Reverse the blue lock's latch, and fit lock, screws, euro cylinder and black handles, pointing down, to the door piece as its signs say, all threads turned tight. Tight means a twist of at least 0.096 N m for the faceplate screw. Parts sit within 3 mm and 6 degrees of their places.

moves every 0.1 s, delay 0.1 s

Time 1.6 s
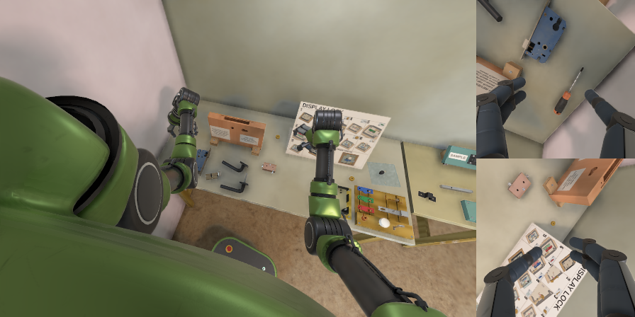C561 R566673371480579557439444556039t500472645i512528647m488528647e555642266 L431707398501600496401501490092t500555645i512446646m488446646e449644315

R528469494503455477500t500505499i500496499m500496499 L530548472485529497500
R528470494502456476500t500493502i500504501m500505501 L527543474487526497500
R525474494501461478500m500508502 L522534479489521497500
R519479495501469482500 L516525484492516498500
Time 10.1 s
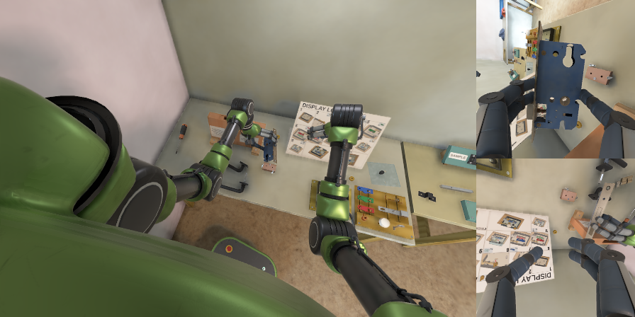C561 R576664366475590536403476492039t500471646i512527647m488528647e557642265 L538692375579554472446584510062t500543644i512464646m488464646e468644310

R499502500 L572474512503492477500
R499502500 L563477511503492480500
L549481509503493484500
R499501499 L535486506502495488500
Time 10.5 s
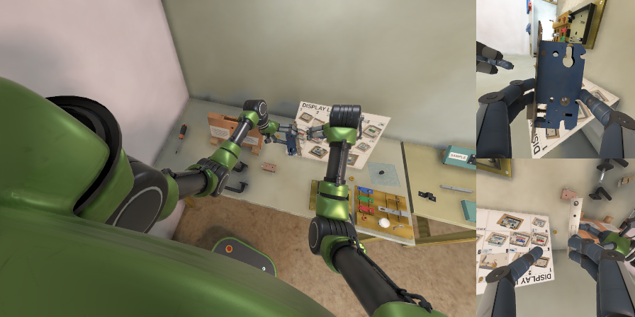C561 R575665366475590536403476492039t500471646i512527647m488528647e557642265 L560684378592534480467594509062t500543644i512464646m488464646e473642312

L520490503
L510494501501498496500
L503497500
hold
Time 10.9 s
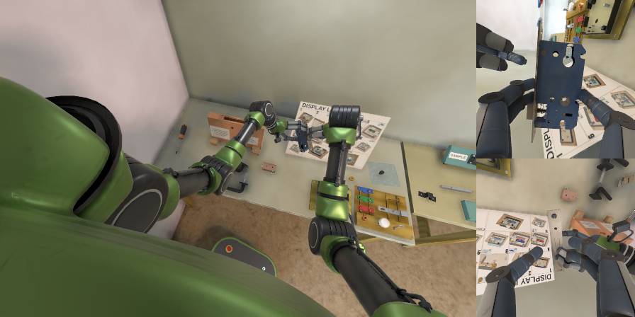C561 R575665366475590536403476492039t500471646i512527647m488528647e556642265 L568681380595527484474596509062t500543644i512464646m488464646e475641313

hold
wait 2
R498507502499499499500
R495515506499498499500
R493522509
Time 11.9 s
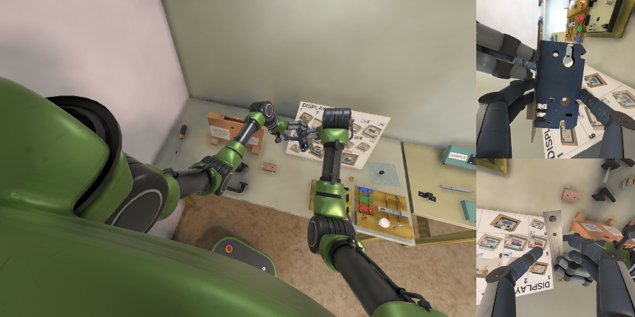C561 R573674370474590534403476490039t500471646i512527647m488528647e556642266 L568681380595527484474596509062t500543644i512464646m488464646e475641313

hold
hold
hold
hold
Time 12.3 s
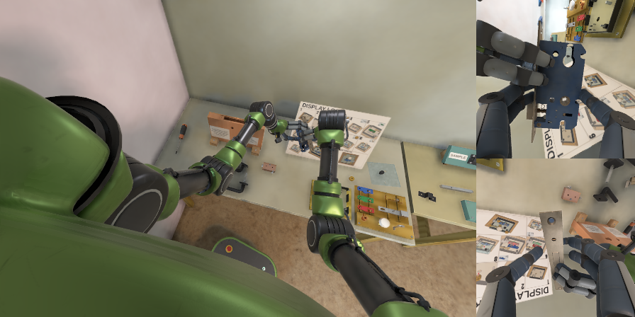C561 R572677371475591534403477490039t500471646i512527647m488528647e555641267 L568681380595527484474596509062t500543644i512464646m488464646e475641313

Rt500505500i500495500m500495500
hold
Rt500505500i500495500m500495500
Rt500505500i500495500m500495500
Rt500505500i500495500m500495500
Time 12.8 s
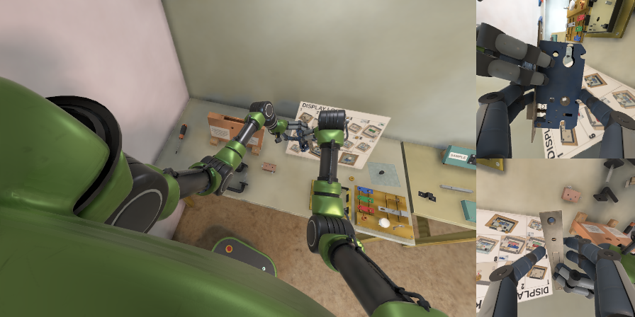C561 R572677371475591534403477490028t500477646i512522647m488522647e555641267 L568681380595527484474596509062t500543644i512464646m488464646e475641313

Rt500505500i500495500m500495500
Rt500505500i500495500m500495500
Rt500505500i500495500m500495500
Rt500505500i500495500m500495500
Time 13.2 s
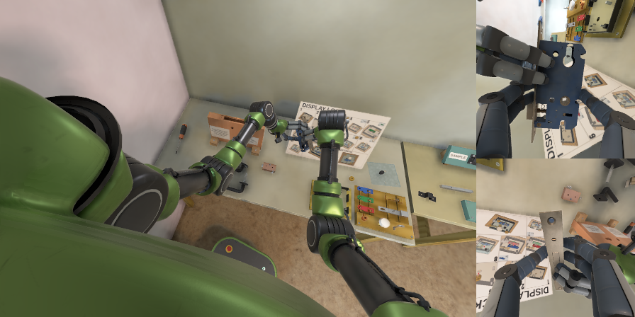C561 R572677371475591534403477490016t500483646i512516647m488516647e555641267 L568681380595527484474596509062t500543644i512464646m488464646e475641313

Rt500505500i500495500m500495500
Rt500503500i500495500m500495500
Rt500506497i500495498m500495498
Rt500518491i500486494m500486494
Rt500528483i500478489m500478489
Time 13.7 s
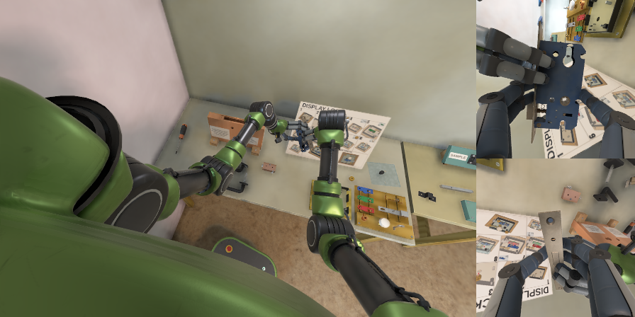C561 R572677371474591534403477490010t500486646i512513647m488513647e555641267 L568681380595527484475596509062t500543644i512464646m488464646e475641313

Rt500530482i500476488m500476488
Ri500476488m500476488
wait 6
Lt500482498i500515498m500515498
Lt500501500i500501500m500501500
Lt500501500i500499500m500499500
Lt500502500i500497500m500497500
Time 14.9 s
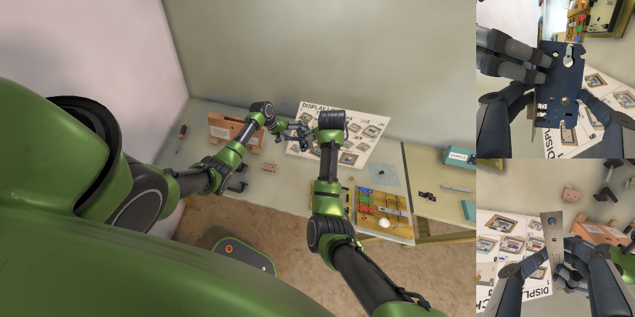C561 R572677371474591534403476490007t500488644i512513646m488513646e555641267 L568681380595526484475596509065t500546645i512463646m488463646e475641313

Lt500502500i500496500m500496500
Lt500506500i500489500m500489500
Lt500510500i500488500m500488500
Rt500528484i500475487m500475487 Lt500508501
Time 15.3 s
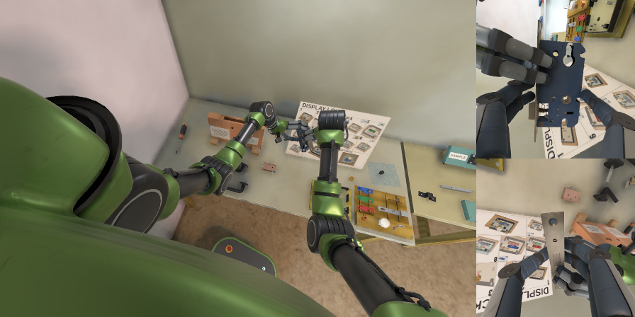C561 R572677371474591534403477490007t500488644i512513646m488513647e555641267 L568681380595527484475596509077t500550645i512456646m488456646e475641313

Lt500501501i500495500m500495500
Lt500497500
Lt500496500
hold
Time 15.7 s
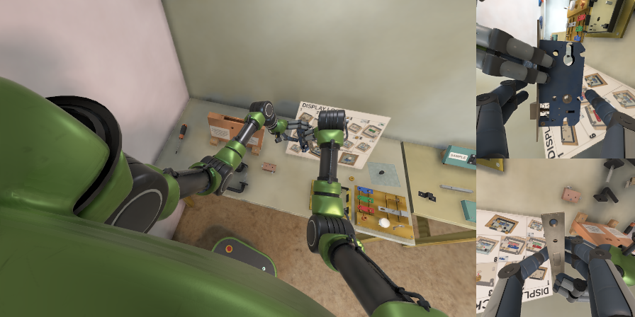C561 R572677371475591534403477490007t500488644i512513646m488513647e555641267 L568681380595527484475596509087t500553645i512450646m488450646e475641313

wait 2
R500497498501499500500 L494498499
R500494497500497499500 L485495501
R499490496500494499500 L474492502501500500500
R498486495500492498500 L467490503504501500500
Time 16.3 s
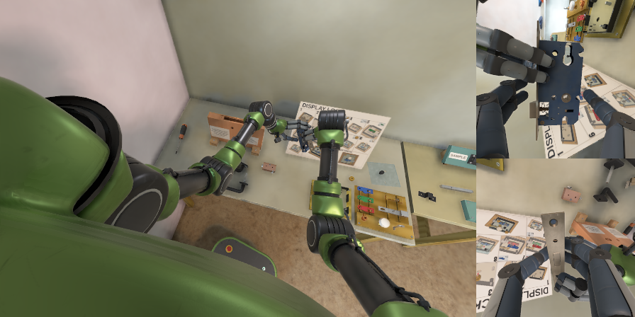C561 R572677371474591533403477488007t500488644i512513646m488513647e555641267 L565681380595527484474596509086t500552645i512449647m488449647e473642312

R498483495501490498500 L465488500513502502500
R498479494501488497500 L466487495527504504500
R498477493501485497500 L471485489538506508500
R497474492501483496500 L476484485545507510500
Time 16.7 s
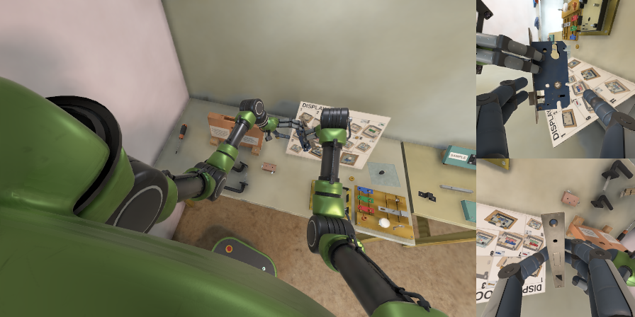C561 R572672369473592530405480477007t500488644i512513646m488513647e556641266 L555677381594531487473593526086t500552645i512449647m488449647e467647304

R497473491501482496500 L480482481548508513500
R497472492501481496500 L484482479549508515500
R497472492501481496500 L486481478548508517500
R497471492501481495500t500527485 L489480477547509519500
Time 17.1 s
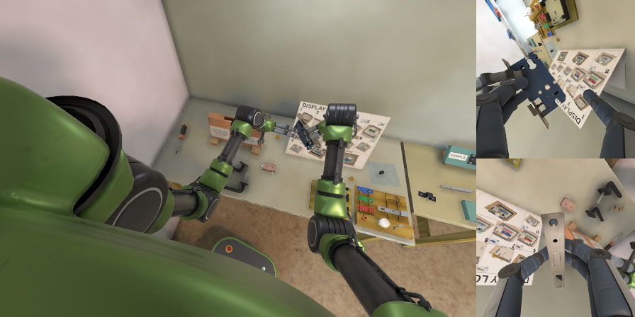C561 R571664367472593525410484459007t500488644i512513646m488513647e556641267 L548673376588548500466562571086t500552645i512449647m488449647e461653289

R497471492501481495500 L490479476546509521500
R496471492501480495500 L491478475545509522500
R496472492501480495500 L492478474545509523500
R496472492502480495500 L493477474544510524500
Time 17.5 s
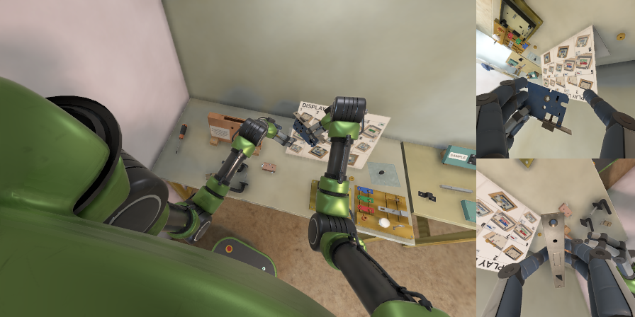C561 R570655365472594519420489441007t500488644i512513646m488513647e557640268 L545667370576562520466512593086t500552645i512449647m488449647e455655276

R497472492502481495500 L493476474544510525500
R497472492502481495500 L494474475543510527500
R497474492501482495500 L495473475542510528500
R497475493502483496500 L496472475542509528500
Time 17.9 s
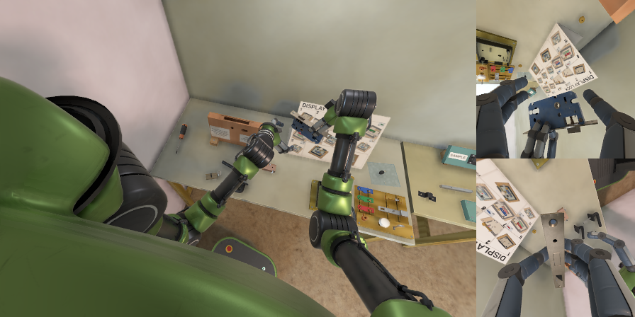C561 R569647363474595515434494425007t500488644i512513646m488513647e557639270 L542660363561566544481459589086t500552645i512449647m488449647e447655268

R497478494502485496500 L497471476542508528500
R497481494502487497500 L499471478541508528500
R498484494501489497500 L500472481536506526500
R498486495501491498500m500474486 L501477485529505521500
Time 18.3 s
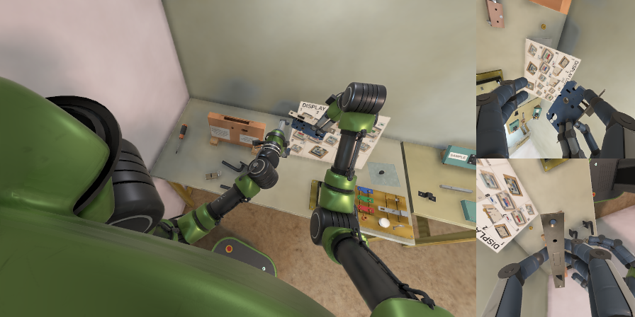C561 R568641361477596512447498415007t500488644i512513646m488513647e558638272 L541651356547557567507421561086t500552645i512449646m488449647e440654265

R499489497 L500484490520503514500
L500490494512502508500
R500496498500498500500 L500495497
L500498498502500501500
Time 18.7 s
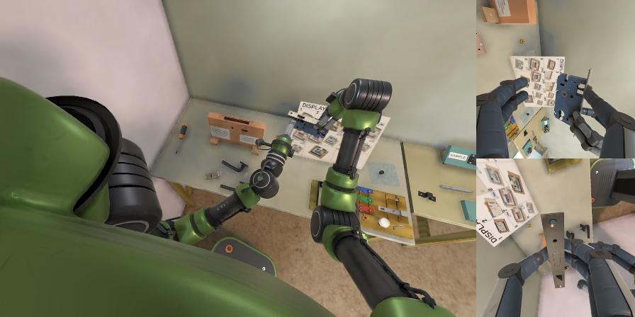C561 R567638361477597511453499412007t500488644i512513646m488513647e558638273 L541645353542548577522412542086t500552645i512449646m488449647e438654265

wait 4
R499498499
L499500499
hold
Rt500526486
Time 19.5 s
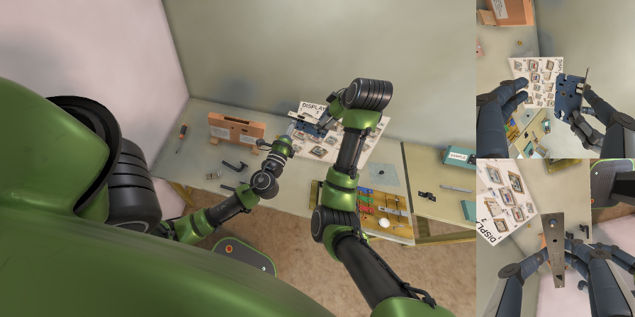C561 R567638361477597511454499411007t500488644i512513646m488513647e558637273 L541646353541547578522412542086t500552645i512449646m488449647e438654265

hold
L499499498
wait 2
B501503502
B503512507
B507525514
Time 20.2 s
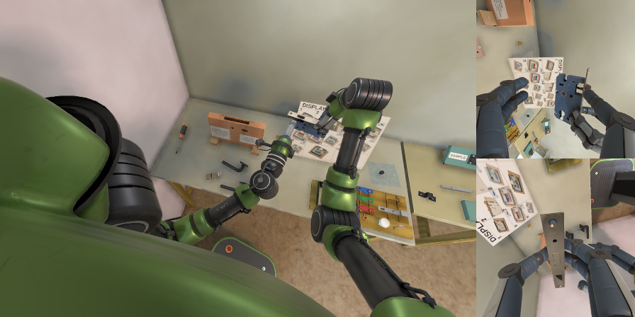C561 R567638361477597511454499411007t500488644i512513646m488513647e557637274 L540645354541547578522412542086t500552645i512449647m488449647e437654266

B510538521
B512548527
B514555531
B515558533
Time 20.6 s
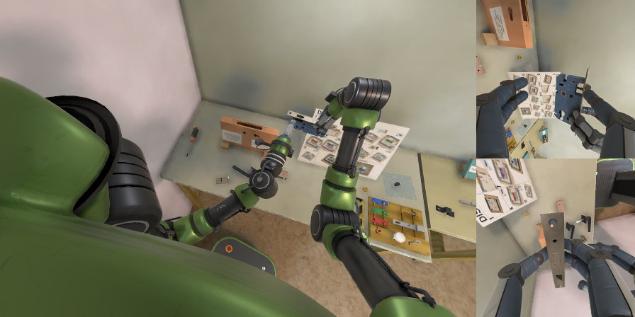C561 R566638362477597511454499411007t500488644i512513646m488513647e554637277 L540646354541547578522412542086t500552645i512449647m488449647e434654267

B515558534
B513554532
B512548528
B510538522
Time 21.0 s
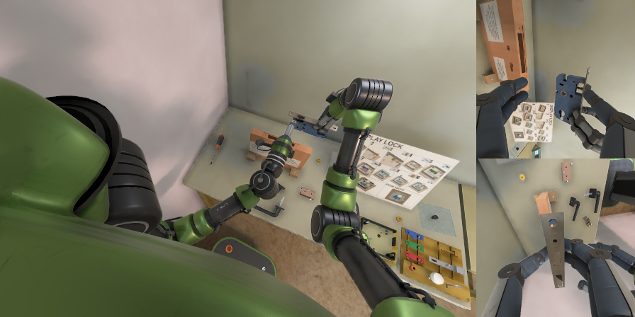C562 R568638360478597511454499411007t500488644i512512646m488513647e557638273 L541646353541547578522412542086t500552645i512449647m488449647e437654265

Ri500474486m500473485 B507527516
B503514508
hold
hold
